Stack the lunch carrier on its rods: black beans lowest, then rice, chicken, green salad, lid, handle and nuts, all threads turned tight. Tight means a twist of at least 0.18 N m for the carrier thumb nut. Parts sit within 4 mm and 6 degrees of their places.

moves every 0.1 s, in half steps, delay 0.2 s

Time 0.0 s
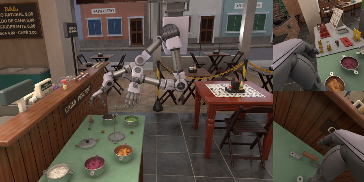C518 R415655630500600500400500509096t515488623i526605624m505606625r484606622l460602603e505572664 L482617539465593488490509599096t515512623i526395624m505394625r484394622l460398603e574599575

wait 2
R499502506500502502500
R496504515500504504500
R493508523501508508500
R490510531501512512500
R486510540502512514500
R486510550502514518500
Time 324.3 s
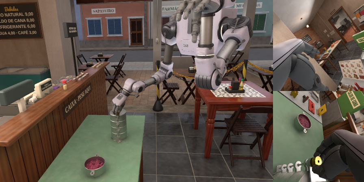C518 R463646565477595520433500426017t512530624i522561625m505562625r488542557l473539553e557590616 L538504404459582460562557554096t515512623i526395624m505394625r484394622l460398603e576556451

R496500502502558500500
R498500502502556502500
R498500502502558500500t509532486i499487495m500480491l500501499
R498500502502558500500
R496500504502560500500t512532486i499489496m500479490
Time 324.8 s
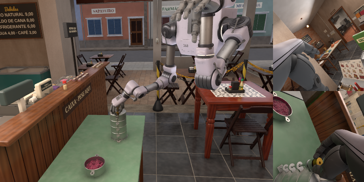C518 R463646564490595529405499469015t510531623i521557624m505564625r488543555l472540551e559594600 L538504404459582460562557554096t515512623i526395624m505394625r484394622l460398603e576556451

R497502506502560500500t502526488i499490496m500478491
R496502504502556500500
R498502504502556500500t501524488i499488495m500483492
R497500506502558500500
R496500502502556498500t504522489i499485494m500491496
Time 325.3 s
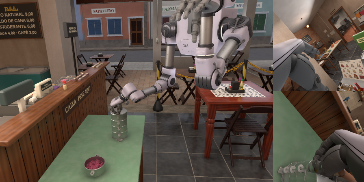C518 R462646564506595530403500522000t516544620i521552623m505553623r488543555l472540551e552595586 L538504404459582460562557554096t515512623i526395624m505394625r484394622l460398603e576556451

R498500500502548498500
R500500500500532500500t499493504i500502501m500507504r500497511l501497509
Rt499496504i500498501
hold
Rt500502501m500503501
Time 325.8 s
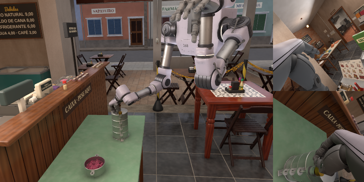C518 R462646565518595525420499560000t515543622i521553625m505552623r489540561l473538555e544594579 L538504404459582460562557554096t515512623i526395624m505394625r484394622l460398603e576556451

Rt502513495i499494497m500493497r500501499l500500499
R500500500t502516493i499493496m500491496r500501498
Rt501505497i500500499m500499499
Rt501488501i501510500m500511501r500500501l500500501
Rt501480502i501513501m500515502
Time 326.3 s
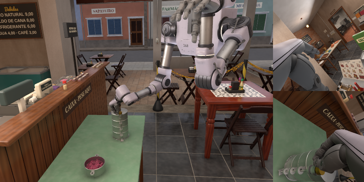C518 R462646565518595525420500560000t514545623i521553625m505553624r489541565l473537558e544594579 L538504404459582460562557554096t515512623i526395624m505394625r484394622l460398603e576556451

Rt500481502i501515501m500514502
Ri501509500
Rm500503500
hold
hold
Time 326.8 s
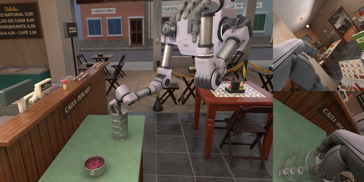C518 R462646565518595525420500560029t515525625i522569626m505569626r489541566l473537559e544594579 L538504404459582460562557554096t515512623i526395624m505394625r484394622l460398603e576556451

hold
R500484500
R500468500
R500464500
R500468500
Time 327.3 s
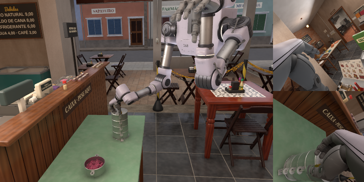C518 R462642565518595525420500560030t515524625i522569625m505569625r489541566l473537559e544594580 L538504404459582460562557554096t515512623i526395624m505394625r484394622l460398603e576556451

R500480500
hold
hold
R500500500
Rt500499500i500501500m500501500
Rt500497500i500503500m500503500
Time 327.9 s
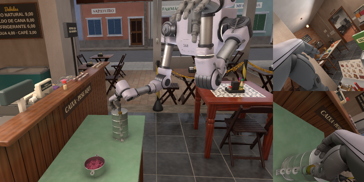C518 R462638565518595525420500560031t515524625i523570625m505570625r489541566l473537559e544594580 L538504404459582460562557554096t515512623i526395624m505394625r484394622l460398603e576556451

Rm500503500
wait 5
R500500500500498500500
R500500500500490500500
R502500502500482500500
R504500502500474500500
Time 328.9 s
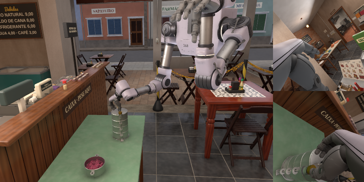C518 R462638565517595526418500557036t515521625i523572625m505573625r489541566l473537559e544594580 L538504404459582460562557554096t515512623i526395624m505394625r484394622l460398603e576556451

R506502501500466500500
R506502501500464500500
R506502503500464500500
R504500504500464500500
R506502503500462500500
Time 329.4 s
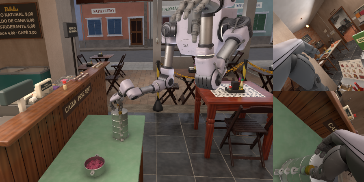C518 R463638566509595530405500530036t515521625i523572625m505573625r489541566l473537559e552595587 L538504404459582460562557554096t515512623i526395624m505394625r484394622l460398603e576556451

R506502503500464500500
R506500503498464500500
R504500502498464500500
R506502501500464500500
R506502503500464500500
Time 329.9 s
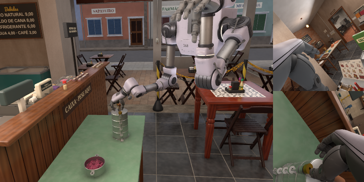C518 R464638566498595531400500495036t515521625i523572625m505573625r489541566l473537559e558595596 L538504404459582460562557554096t515512623i526395624m505394625r484394622l460398603e576556451

R506502503500462500500
R504500504498464500500
R504500504498464500500
R505502506500464500500
R506502503500464498500
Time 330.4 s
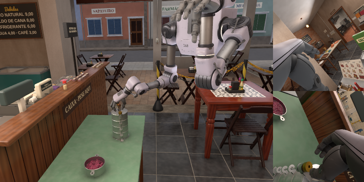C518 R465639567489595529407500464036t515521625i523572625m505573625r489541566l473537559e561593605 L538504404459582460562557554096t515512623i526395624m505394625r484394622l460398603e576556451

R506500503500464498500
R504500504500464500500
R504502504498464500500
R504500504498464500500
R505500506500464500500
